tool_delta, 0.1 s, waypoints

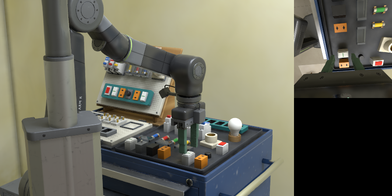R 107 489 1265, 0 100 0, 59 0 80, 50. Base. Camera 547, -1 26 96, 100 2 0

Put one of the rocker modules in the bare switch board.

R500501519500500502500 B500500500
